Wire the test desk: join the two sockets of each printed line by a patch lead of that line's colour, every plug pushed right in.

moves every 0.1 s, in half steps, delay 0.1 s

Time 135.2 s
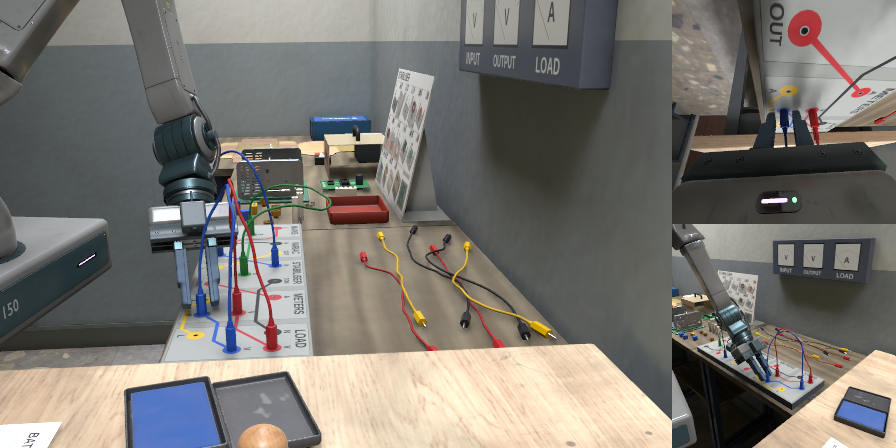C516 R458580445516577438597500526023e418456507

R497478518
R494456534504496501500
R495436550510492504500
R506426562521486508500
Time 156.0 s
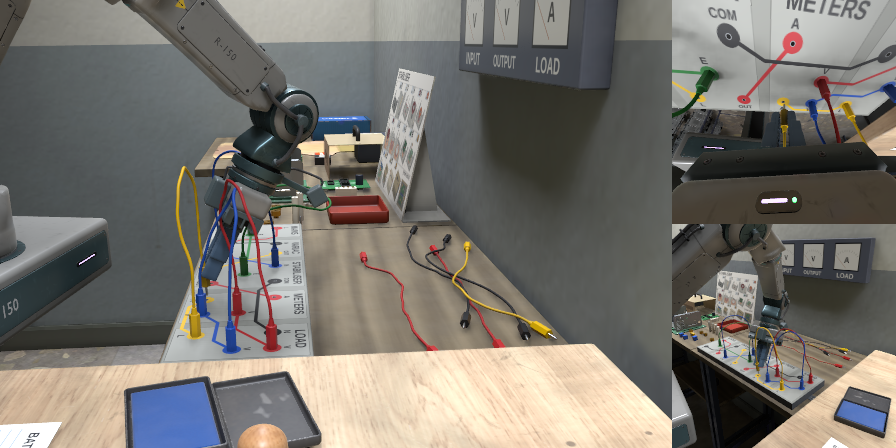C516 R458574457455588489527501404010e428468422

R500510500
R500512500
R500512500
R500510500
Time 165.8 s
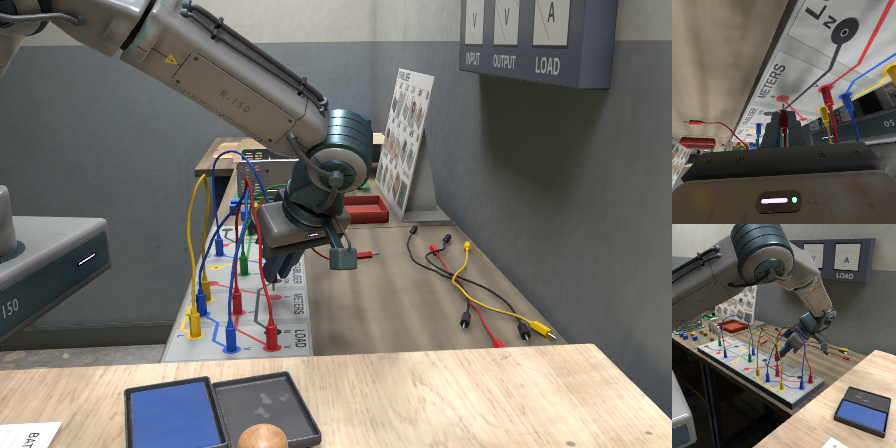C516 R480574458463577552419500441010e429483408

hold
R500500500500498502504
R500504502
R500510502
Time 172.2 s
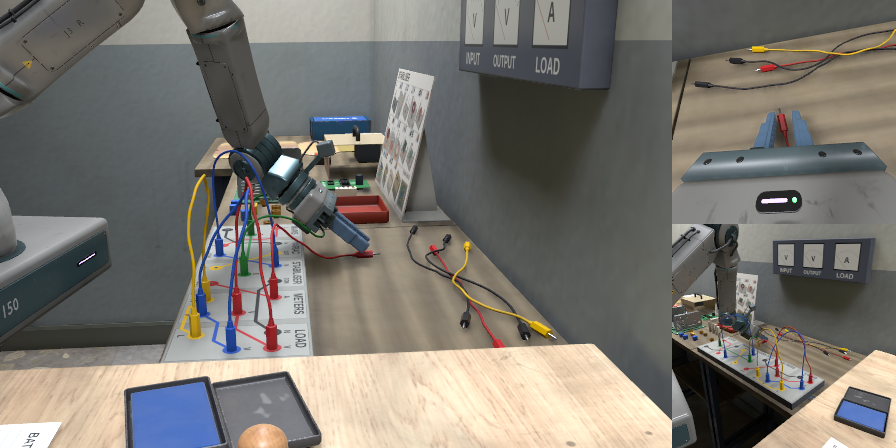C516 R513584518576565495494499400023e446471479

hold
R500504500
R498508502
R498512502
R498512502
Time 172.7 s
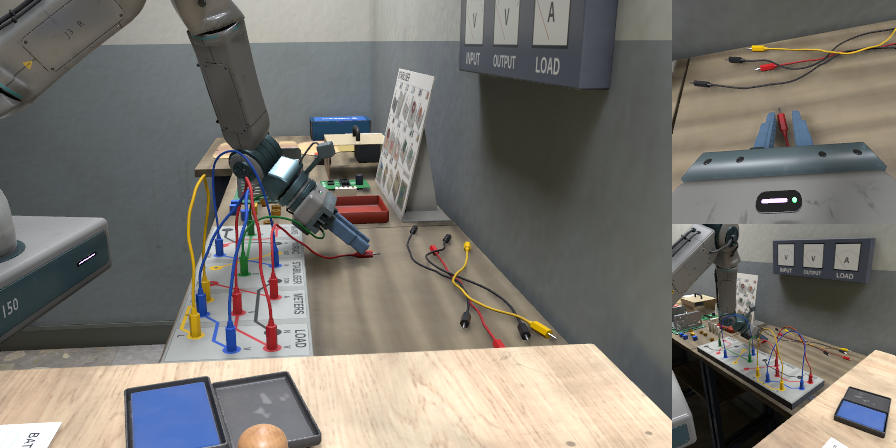C516 R513585518576565495494499400023e446471480

R500512500
R500508500
R500504500
R500502500500500500477
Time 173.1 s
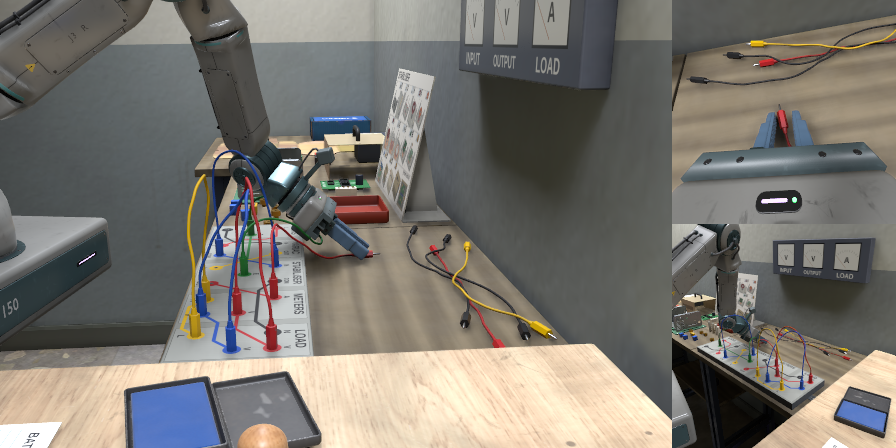C516 R513587518576565495494499400023e447473480

hold
hold
hold
R500498498
R502488498502500502500
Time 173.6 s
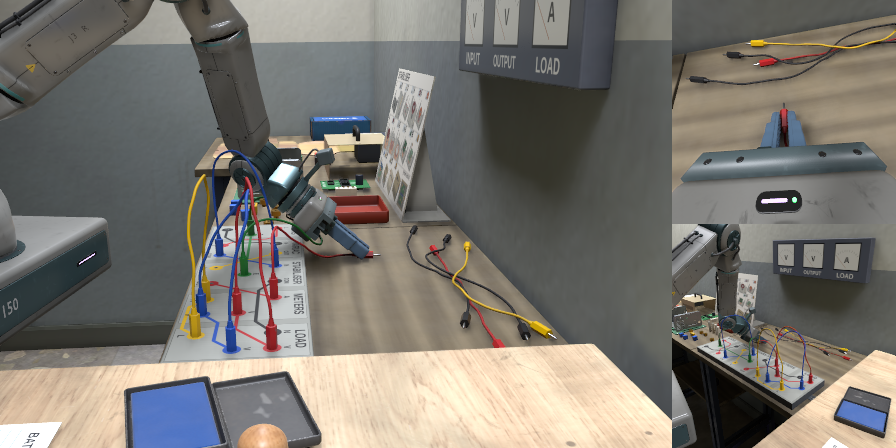C516 R513587518576565495494499400010e448473480

R505474497501500506500
R512458492500500514500
R519450485500502524500
R521450481502504533500
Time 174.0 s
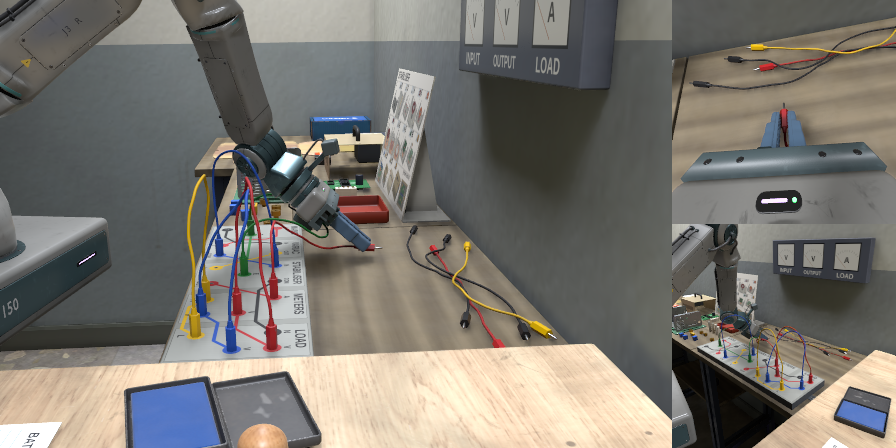C516 R514582517573568495494499400010e444468479

R518456481504504533500
R516460480505502531500
R511464473502502533500
R499464459503504541500
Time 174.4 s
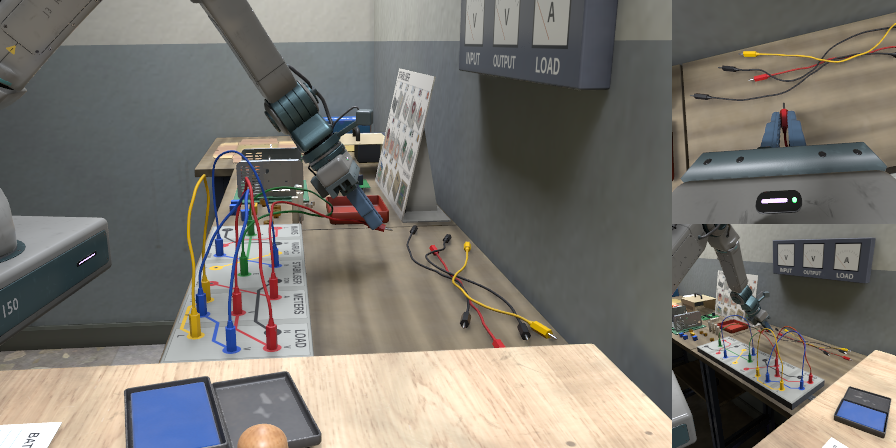C516 R518573513555583496492500400010e437461476

R483462446504504547500
R458464428505502552500
R431468415507500556500
R414480410506498558500e491512409
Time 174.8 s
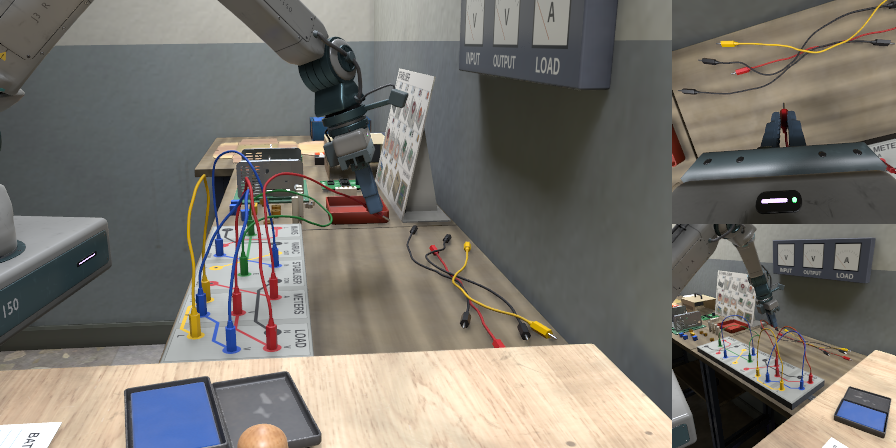C516 R515564502526596497489500401010e438462459

R407490413506494560500
R404502419504490562500
R401510426503488565500
R400518434501486567500
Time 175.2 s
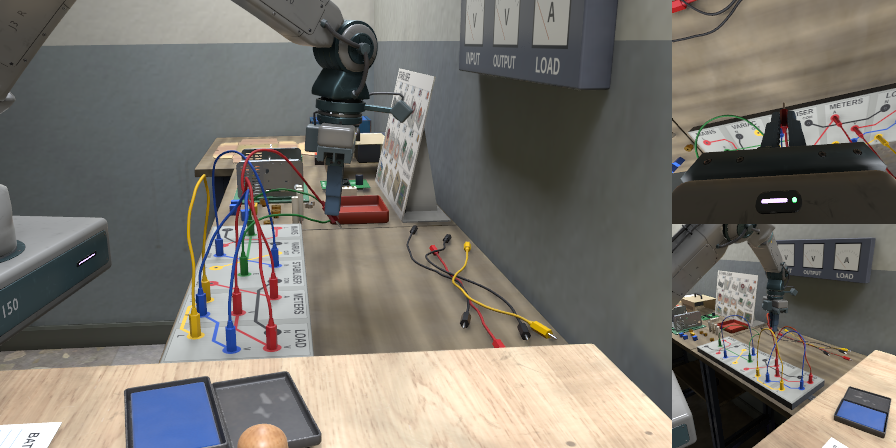C516 R497561484485599502493501400010e437465442

R396522443499486567500
R388528464498490557500
R385536482497494540500
R400540493498496522500
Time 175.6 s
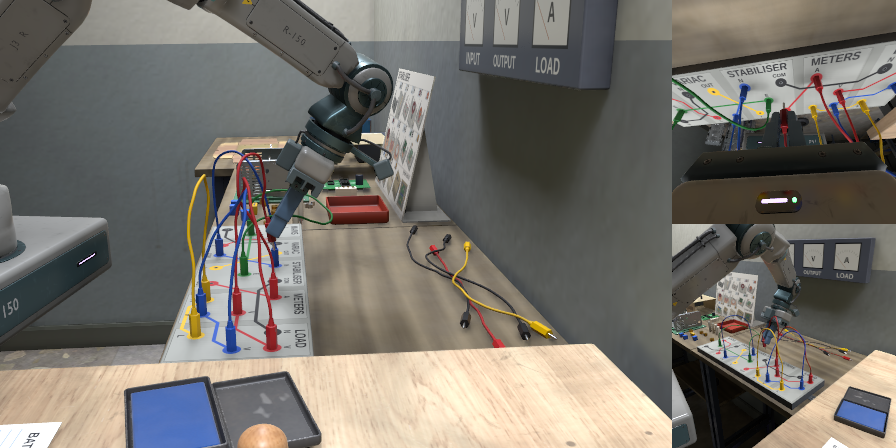C516 R475565473444583500502501400010e441473435

R423540499498498510500
R449530499
R470520499
R486510500
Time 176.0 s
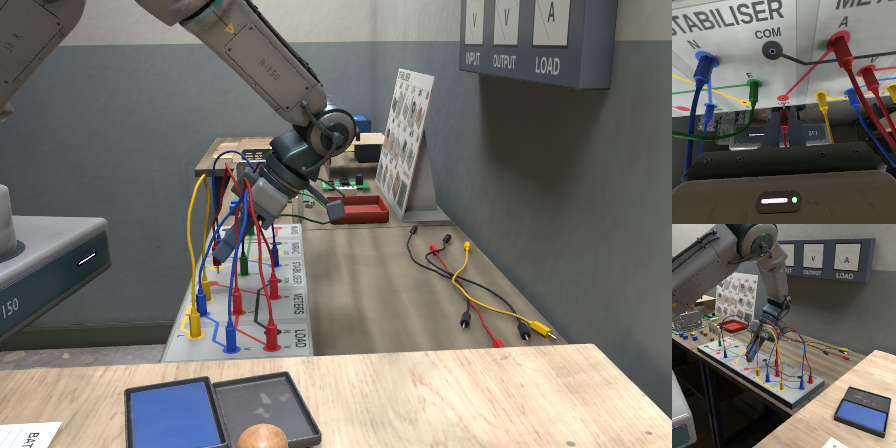C516 R458573473436577498503500400010e440474432

hold
hold
hold
hold
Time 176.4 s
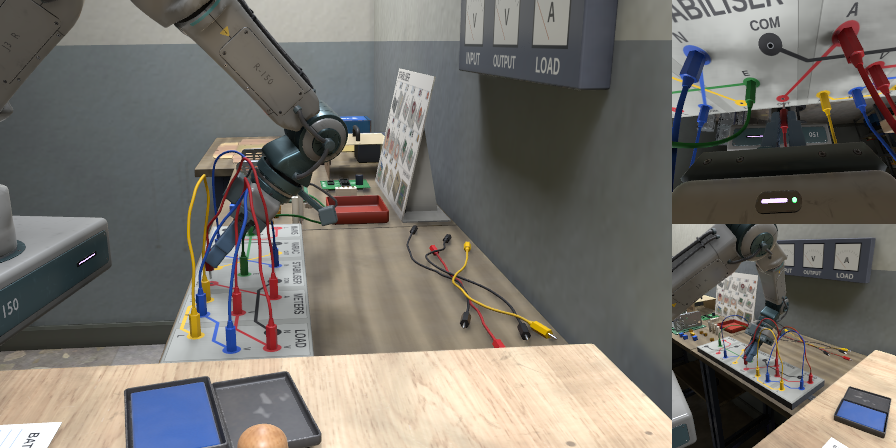C516 R457574473436577498503500400010e440473432

hold
R502500500
hold
hold
hold
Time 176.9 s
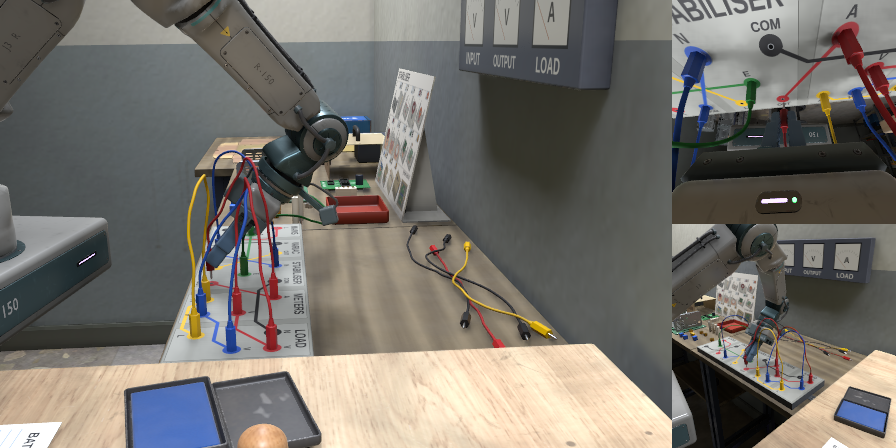C516 R457574473436577498503500400010e440474432

R500500500502500500504
R498504500504500501500
R498506500504500499500
R498508500
R500510500
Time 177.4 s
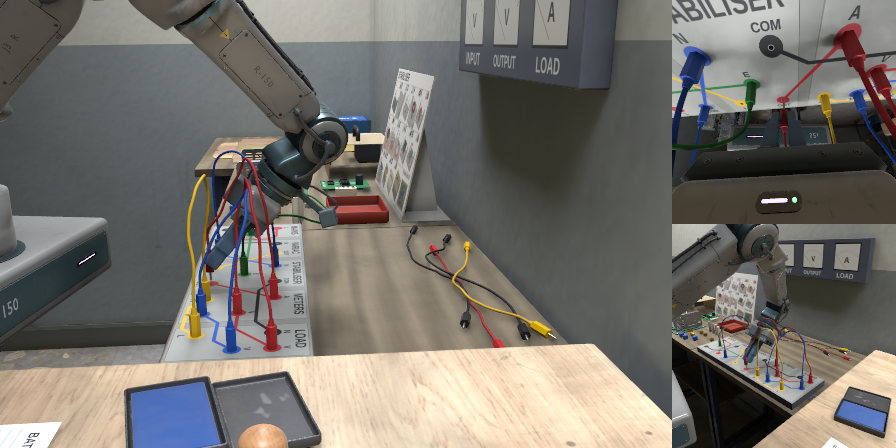C516 R457575473436577500503502400011e440474431

R500512500
R500512500
R498512500
R498514500
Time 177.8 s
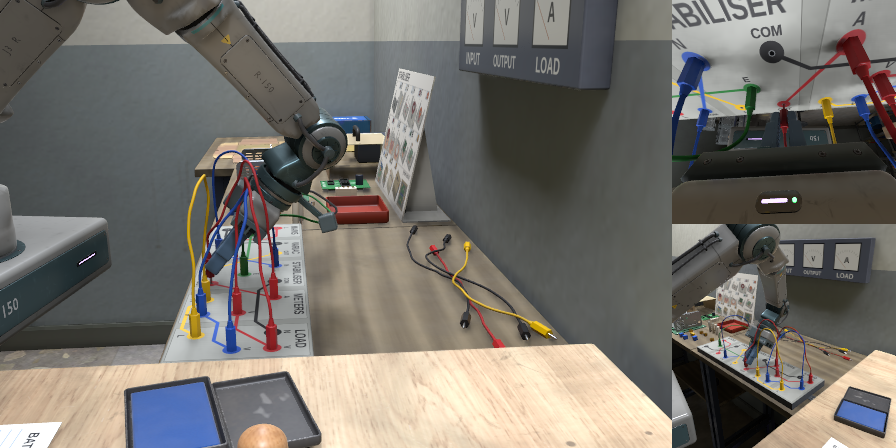C516 R457577473436577500503503400011e441475431

R498518500
R498518500
R498520500
R498524500
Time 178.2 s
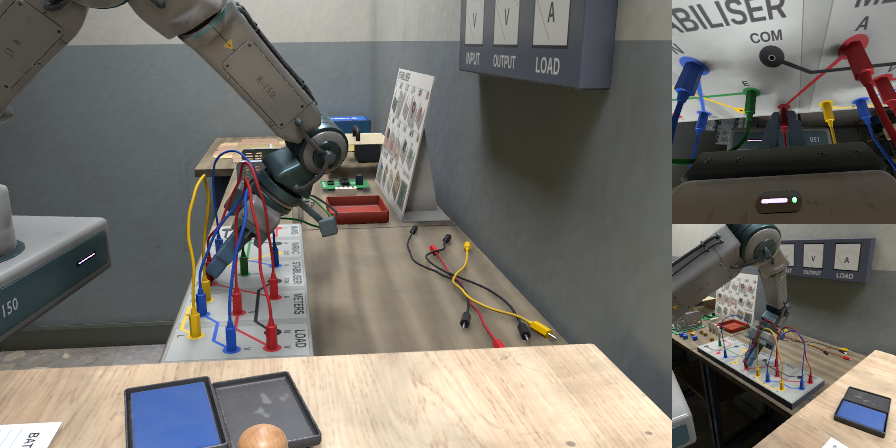C516 R457578473435576500503502400011e442476431

R498528500
R498532500
R498534500
R498532500
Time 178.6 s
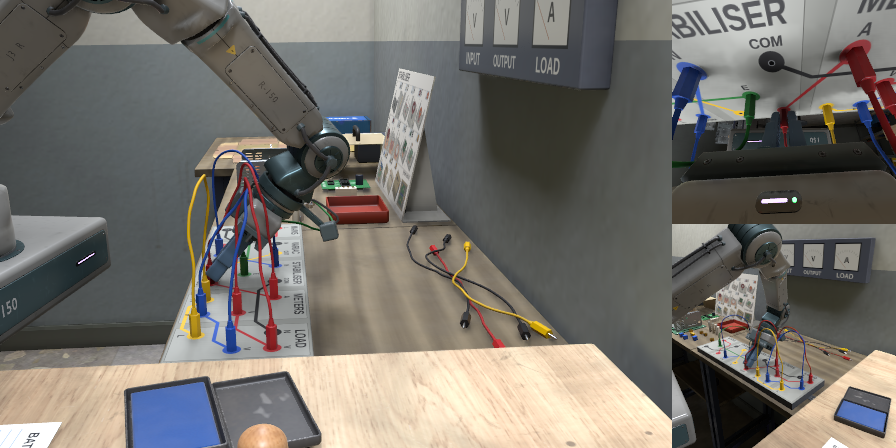C516 R457580473435576500503502400011e443478431

R500502500500500498500
hold
hold
hold
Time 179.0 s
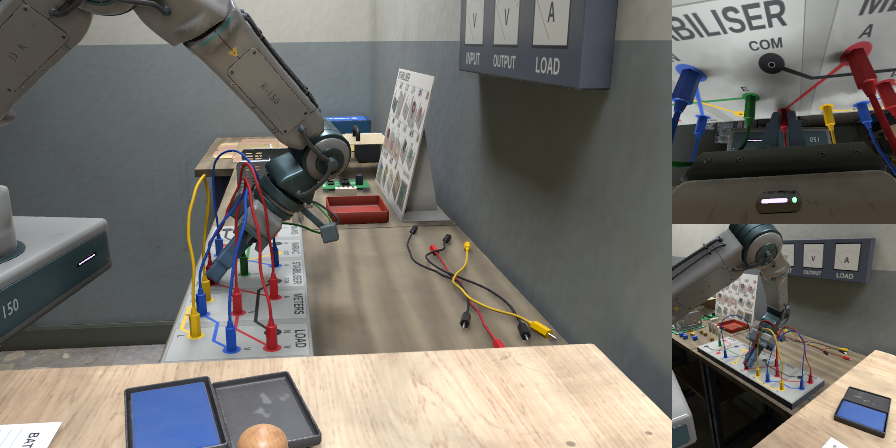C516 R457580473434575499503502400011e443478431

hold
hold
R498508500501502496500
R498516500
R498524500
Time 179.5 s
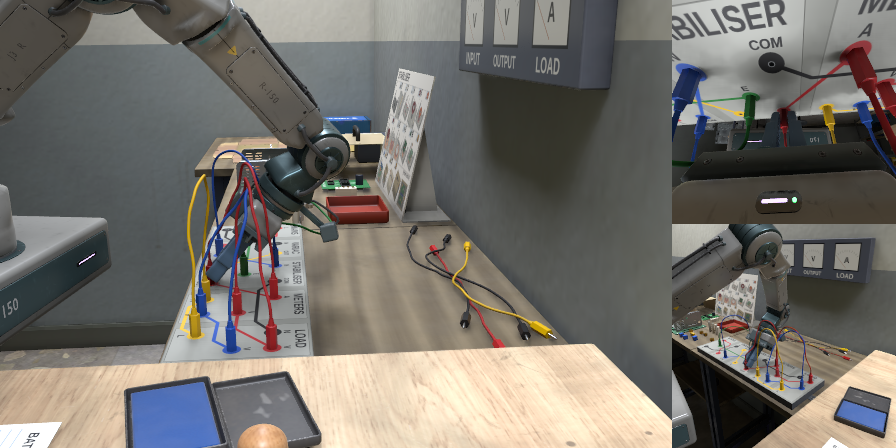C516 R457580473435576499503502400011e442478431

R498530500
R498532500
hold
hold
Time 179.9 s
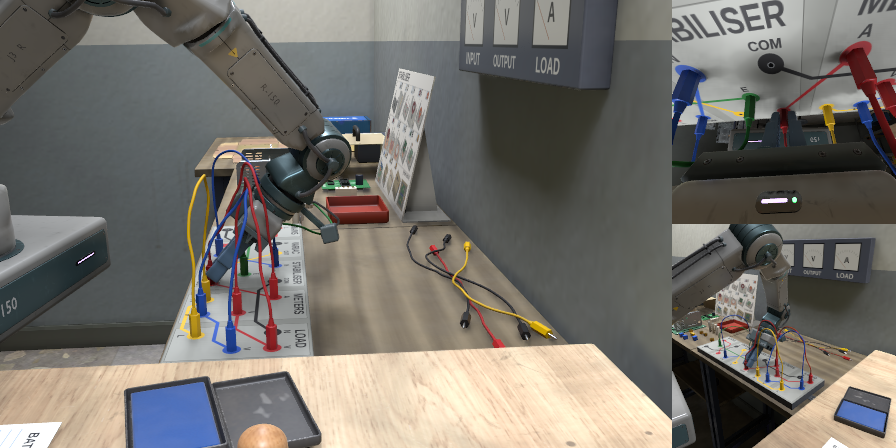C516 R457580473434575499503502400011e443479431

R498518500501500492490
R498508500501500492515
R498504500
hold
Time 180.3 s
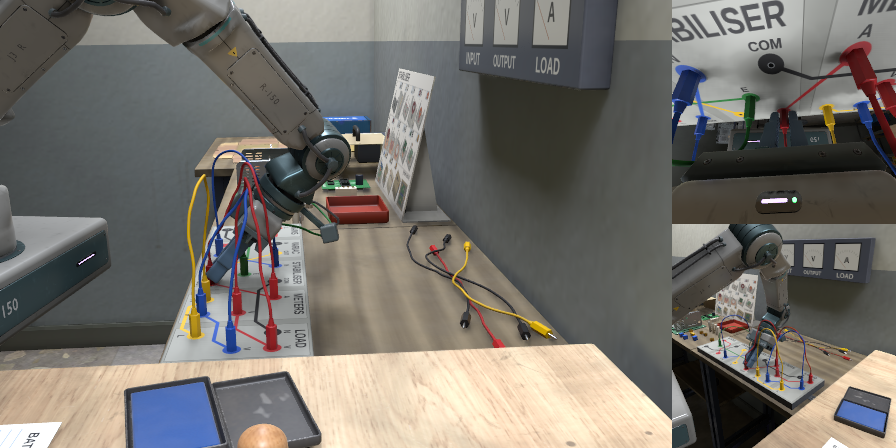C516 R457580473435576500503502400026e443478431

hold
R502498500
R508490499500500500500
R520478499
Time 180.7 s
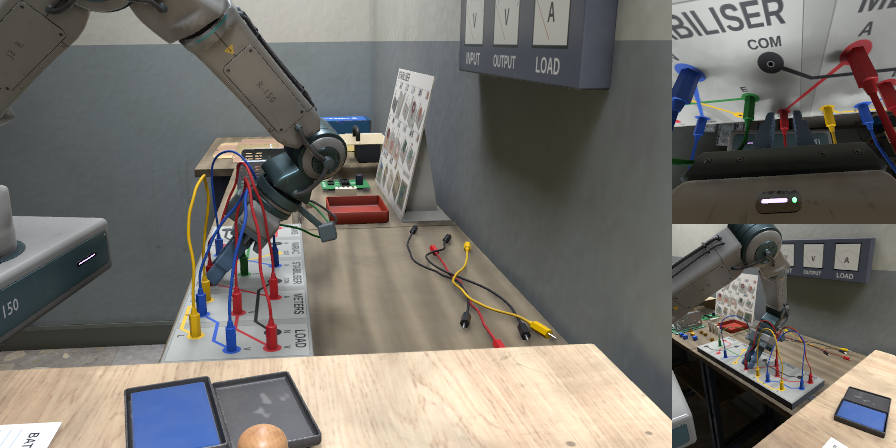C516 R456580473436577500503502400026e442477431

R544460502
R567444501498502500500
R589438499498510498500
R606440500498518498500
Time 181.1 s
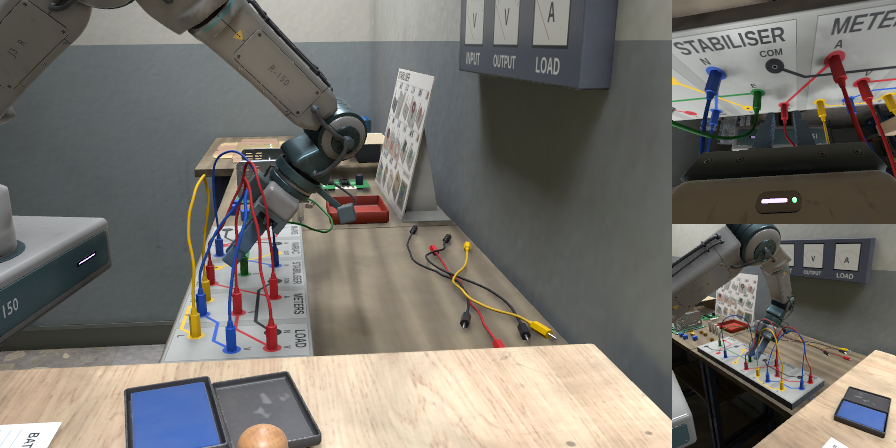C516 R465572473436577500502502400026e442476433

R613450501497530493500
R613460505496544489500
R598472509496558485500
R579484512495570485500
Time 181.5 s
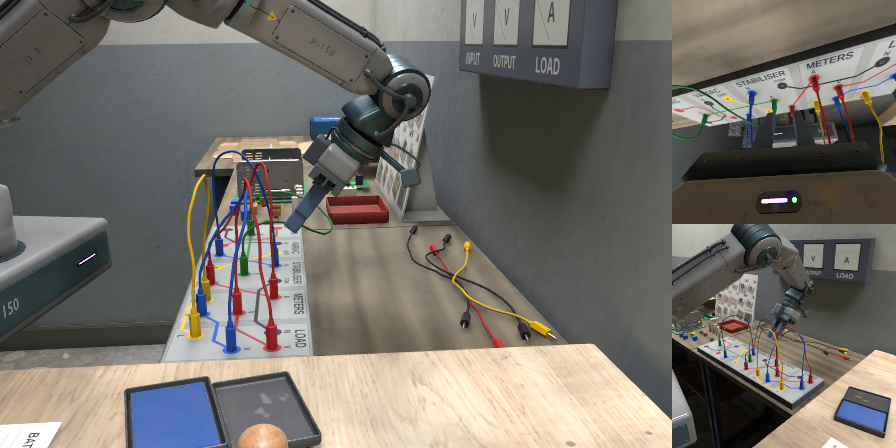C516 R488561473441580511481500402026e447480436

R558492514491576484500
R544496516489576484500
R531500518487576483500
R524502516486576485500
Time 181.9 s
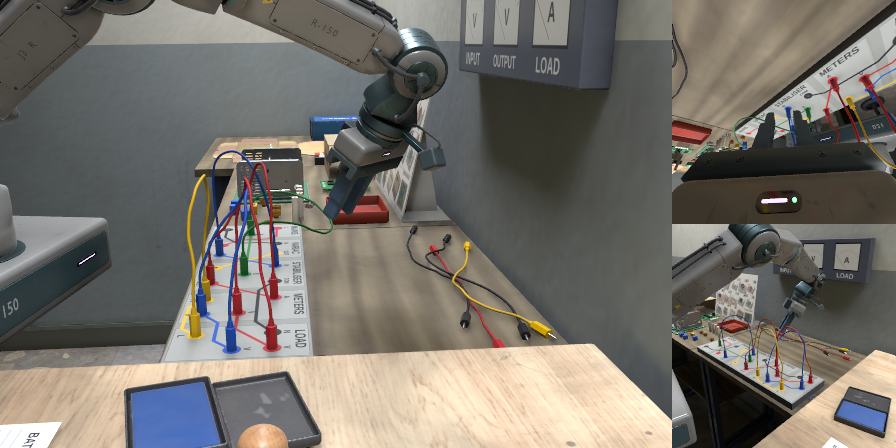C516 R502558476462587532434499425026e444477436

R517504517484574489500
R513504518481574491500
R511504520481572493500
R509502518480572497500
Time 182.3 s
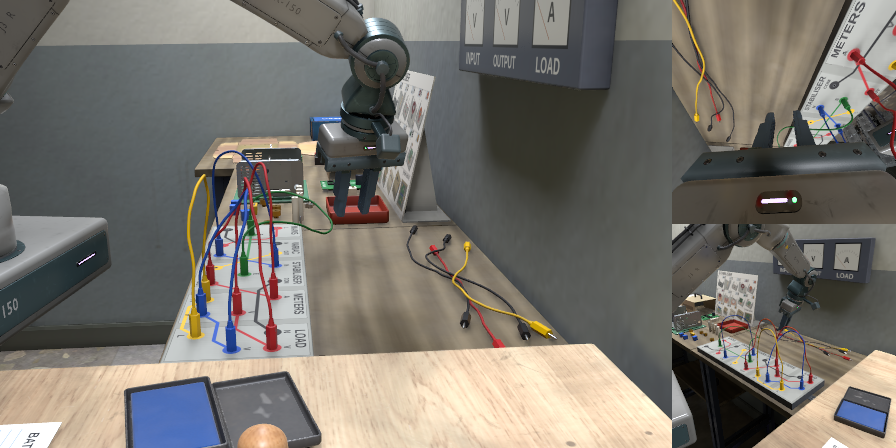C516 R506559480489593534404500470026e436465440

R507504517480572501500
R507504519479570503500
R505504519481570505500
R503502519481570507500
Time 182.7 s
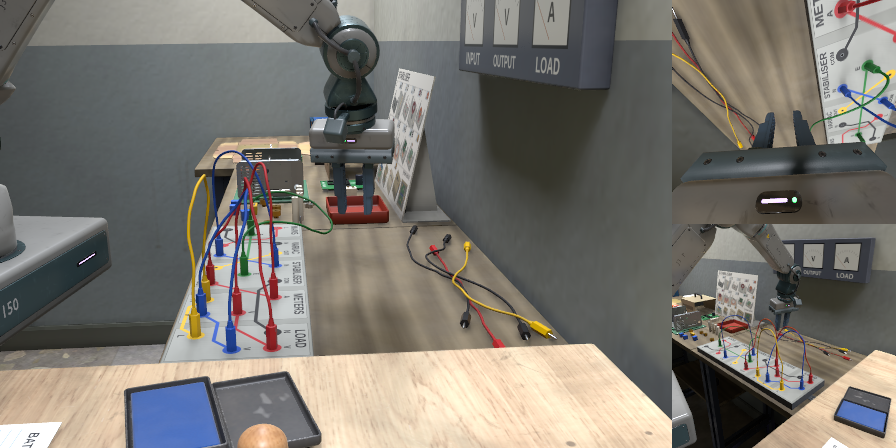C516 R508560484505598521403500522026e432457453

R503504521482570509500
R503502521484570511500
R503502521485570516500
R504502521485570518500
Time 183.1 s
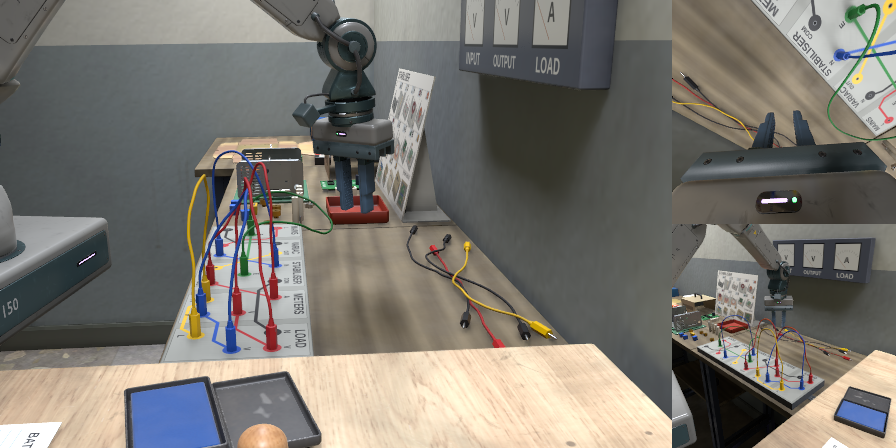C516 R508561488505600505426500567026e432456467

R504502523486572520500
R504502523490574521500
R504502521494574523500
R506502523498574524500
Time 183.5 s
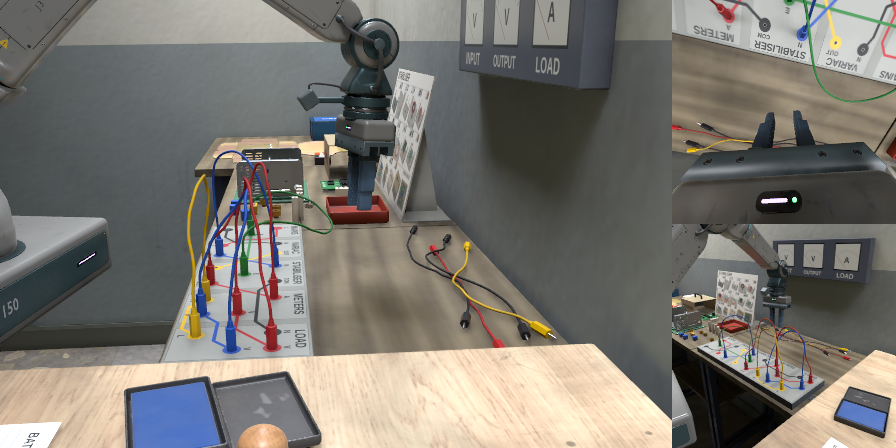C516 R509561493491600497470500595026e438462477

R508502524500572524500
R508500524504572525500
R510500524508574524500
R514502525510574524500
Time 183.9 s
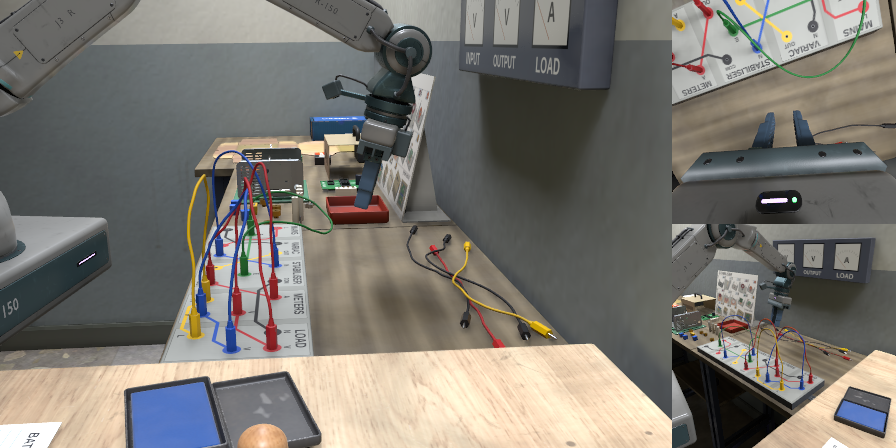C516 R511561498473596506523500597026e446471480

R516502525514574523500
R518502525517574519500
R522502526520574516500
R525504529522574516500
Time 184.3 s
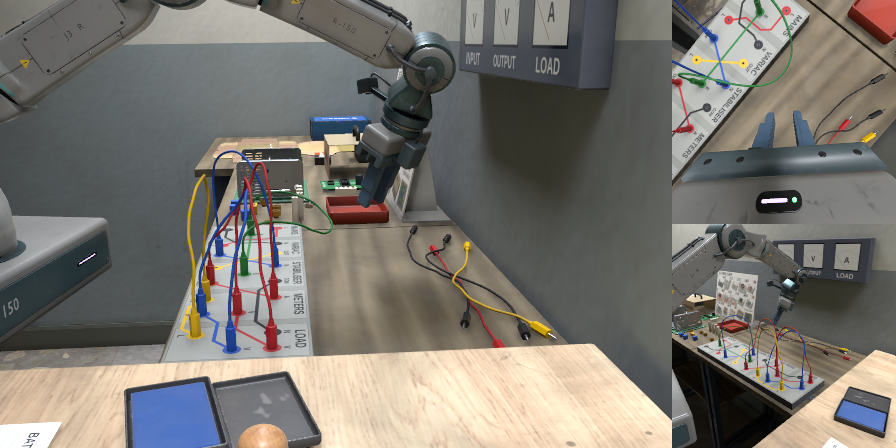C516 R514561503468589532570500571026e451477476

R531506530524574512500
R537508531525572508500
R547512534526572504500
R558518539524572502500
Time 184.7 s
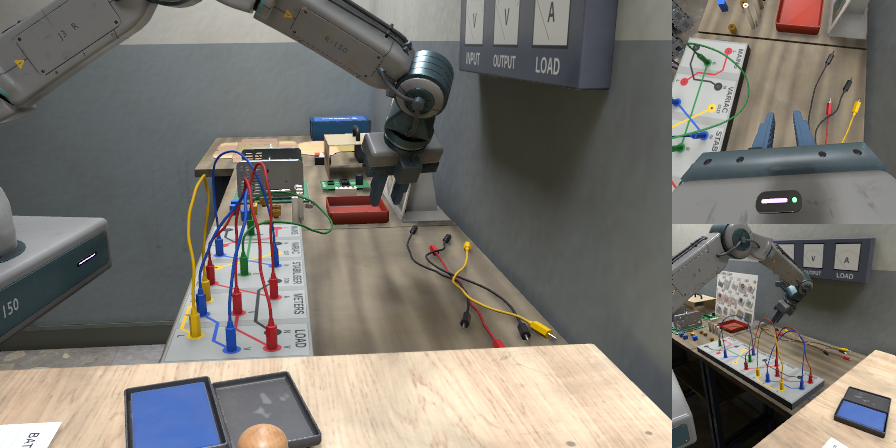C516 R521563510485579559597500525026e451477470

R576528544523568498500
R591536548519562495500
R601548550515548495500
R601554548509534495500
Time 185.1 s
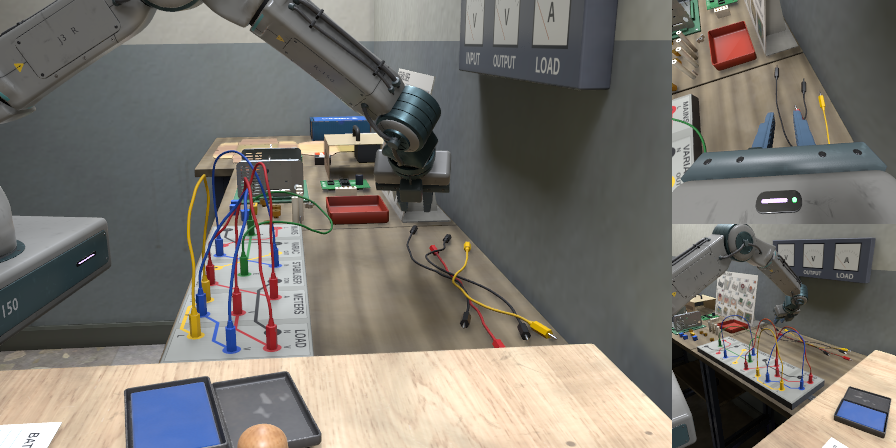C516 R536568519518568571597501475026e453479469

R585556539505522497500
R562550529501512496500
R536540516
R517528509
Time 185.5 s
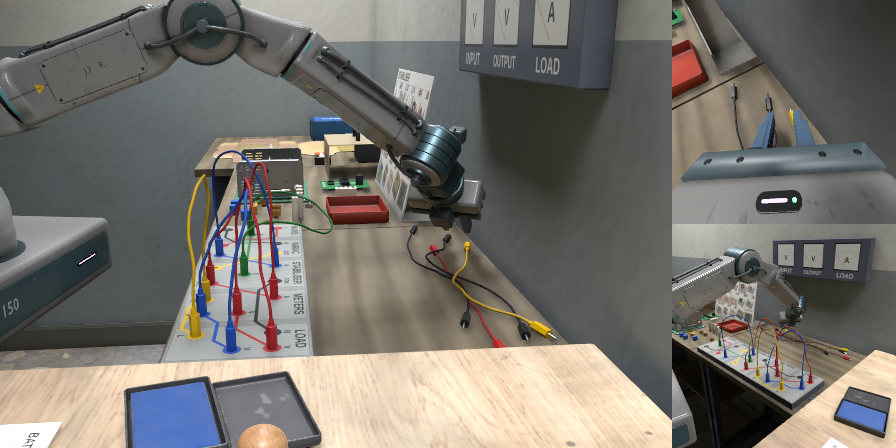C516 R554579527531564570591501458026e461496474

R506514503
hold
hold
R504504499
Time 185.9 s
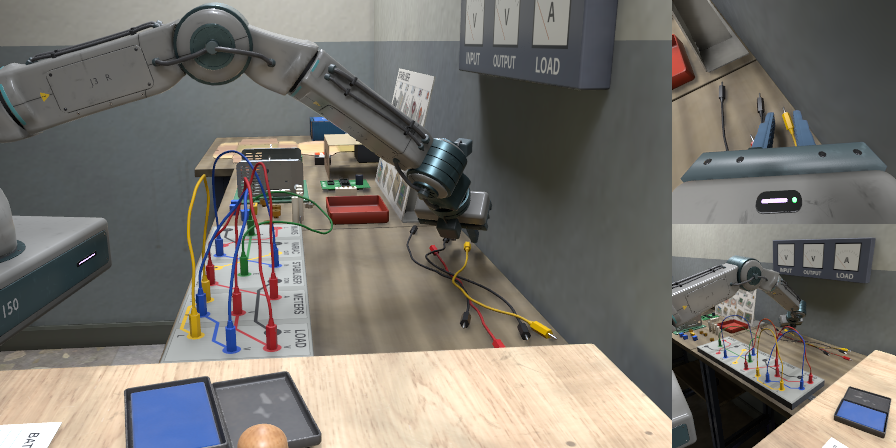C516 R556583528532564569591500458026e462500475

R508510499
R506514499
R504514501
R502512500
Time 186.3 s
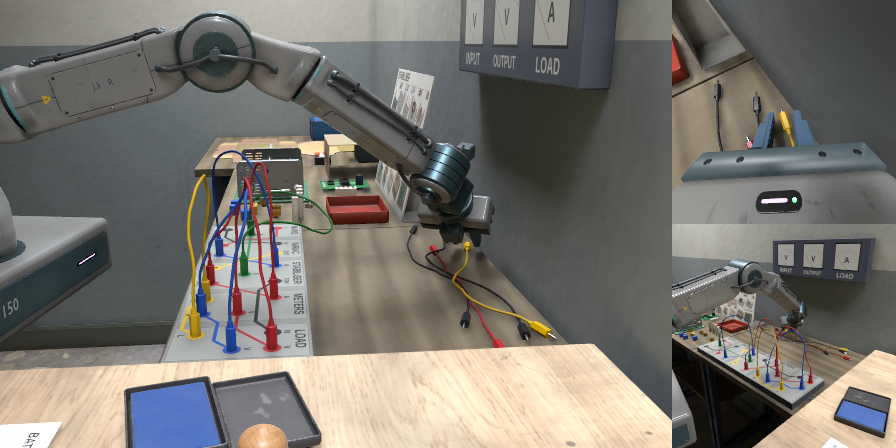C516 R557585528532564569591500458026e463503475

R500510500
hold
R500502500500500500474
R500502500
